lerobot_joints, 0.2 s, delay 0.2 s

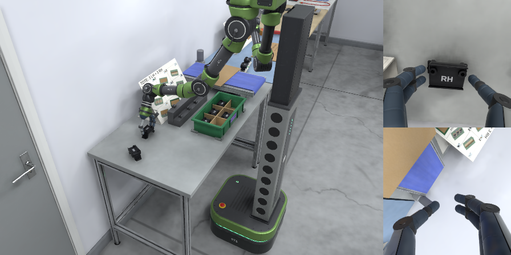R joints 55 1 123 18 -97 -87, 455 -484 1195, 83 30 -47, 22 61 76, 28, tips 0 -23 146, 12 22 146, -12 22 146. L joints 5 23 56 -41 -79 -85, 585 334 909, 0 0 -100, -3 100 0, 81, tips 0 50 145, 12 -49 147, -12 -49 147. Torso joints 828. Base. Camera -440 1560 2032, 41 -70 -58, -87 -50 -1
{"right_j1.pos": 54.8, "right_j2.pos": 1.2, "right_j3.pos": 122.8, "right_j4.pos": 18.4, "right_j5.pos": -97.5, "right_j6.pos": -87.5, "right_grip.pos": 22, "right_thumb_x.pos": 0.0, "right_thumb_y.pos": -23.1, "right_thumb_z.pos": 145.5, "right_index_x.pos": 11.5, "right_index_y.pos": 22.1, "right_index_z.pos": 146.5, "right_middle_x.pos": -11.5, "right_middle_y.pos": 22.2, "right_middle_z.pos": 146.4, "left_j1.pos": 5.0, "left_j2.pos": 22.8, "left_j3.pos": 55.6, "left_j4.pos": -40.7, "left_j5.pos": -79.2, "left_j6.pos": -85.1, "left_grip.pos": 64, "left_thumb_x.pos": 0.0, "left_thumb_y.pos": 49.7, "left_thumb_z.pos": 145.2, "left_index_x.pos": 11.5, "left_index_y.pos": -48.7, "left_index_z.pos": 146.5, "left_middle_x.pos": -11.5, "left_middle_y.pos": -48.7, "left_middle_z.pos": 146.7, "t1.pos": 828.0, "forward.pos": 0.0, "left.pos": 0.0, "turn_left.pos": 0.0}

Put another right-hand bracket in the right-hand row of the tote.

{"right_j1.pos": 54.8, "right_j2.pos": 1.2, "right_j3.pos": 122.8, "right_j4.pos": 18.5, "right_j5.pos": -97.5, "right_j6.pos": -87.5, "right_grip.pos": 22, "right_thumb_x.pos": 0.0, "right_thumb_y.pos": -23.2, "right_thumb_z.pos": 145.5, "right_index_x.pos": 11.5, "right_index_y.pos": 22.2, "right_index_z.pos": 146.4, "right_middle_x.pos": -11.5, "right_middle_y.pos": 22.3, "right_middle_z.pos": 146.3, "left_j1.pos": 5.0, "left_j2.pos": 22.7, "left_j3.pos": 55.8, "left_j4.pos": -40.7, "left_j5.pos": -79.2, "left_j6.pos": -85.2, "left_grip.pos": 55, "left_thumb_x.pos": 0.0, "left_thumb_y.pos": 42.7, "left_thumb_z.pos": 145.2, "left_index_x.pos": 11.5, "left_index_y.pos": -43.7, "left_index_z.pos": 146.5, "left_middle_x.pos": -11.5, "left_middle_y.pos": -43.7, "left_middle_z.pos": 146.7, "t1.pos": 828.0, "forward.pos": 0.0, "left.pos": 0.0, "turn_left.pos": 0.0}
